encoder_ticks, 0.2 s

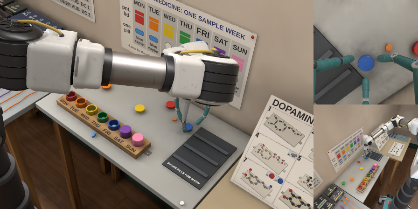R joints 73 57 -106 98 74 -62 37, 531 -352 833, 0 0 -100, 98 18 0, 55, tips 0 -34 199, 29 17 199, -29 17 199. Torso joints 489. Base. Camera -352 -718 1805, 64 36 -68, 51 -86 2
2879,2692,841,3165,2895,1342,2466,55,0,-34,199,29,17,199,-29,17,199,489,0,0,2048

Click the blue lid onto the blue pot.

2867,2683,839,3149,2889,1355,2464,49,0,-28,199,25,14,199,-25,15,199,489,0,0,2048
